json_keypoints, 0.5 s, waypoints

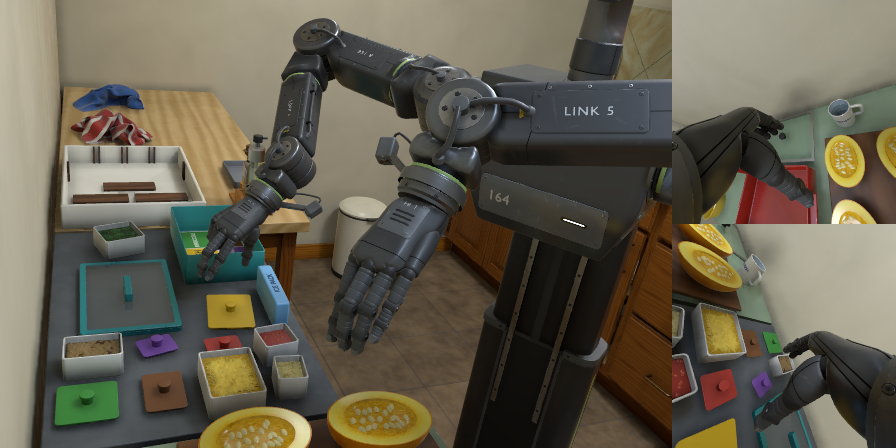R 370 -395 1012, 18 -18 -97, 98 11 16, 81, tips 13 -11 103, 20 89 104, 5 90 105, -8 34 56, -18 32 50. L 569 3 1195, 0 0 -100, -100 0 0, 81, tips 13 10 103, 18 -89 104, 3 -90 105, -11 -90 102, -24 -88 86. Base. Camera 1021 268 1511, -75 -53 -40, -61 78 12
{"right": {"points": [349.0, -373.6, 1127.9, 320.7, -400.6, 1003.8, 419.4, -389.5, 1019.7], "thumb": [12.7, -10.6, 103.2], "index": [19.7, 89.0, 104.3], "middle": [5.3, 89.6, 105.3], "ring": [-8.4, 33.7, 55.9], "little": [-17.9, 32.3, 50.3]}, "left": {"points": [569.8, 2.7, 1314.9, 519.2, 2.9, 1195.0, 619.8, 2.9, 1194.7], "thumb": [12.7, 10.3, 103.3], "index": [17.7, -89.0, 104.3], "middle": [3.3, -89.5, 105.2], "ring": [-10.5, -90.1, 102.1], "little": [-23.7, -87.9, 85.7]}, "base": [0.0, 0.0, 0.000]}

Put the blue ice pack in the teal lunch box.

{"right": {"points": [328.6, -396.7, 1101.0, 280.3, -382.1, 981.1, 376.9, -410.4, 981.0], "thumb": [12.5, -10.3, 103.3], "index": [19.2, 89.0, 104.3], "middle": [4.8, 89.6, 105.3], "ring": [-8.6, 34.1, 55.9], "little": [-17.4, 32.5, 50.7]}, "left": {"points": [569.8, 2.6, 1314.7, 519.3, 2.8, 1194.8, 619.9, 2.8, 1194.6]}}
